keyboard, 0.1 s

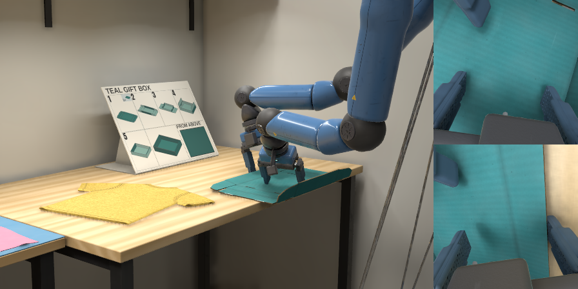R 151 382 1840, 27 94 -21, -74 34 58, 94. L 194 392 1720, 24 82 53, 90 2 -43, 93. Base. Camera 414, 0 17 99, 100 0 0

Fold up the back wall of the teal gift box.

R> r2 L> f2
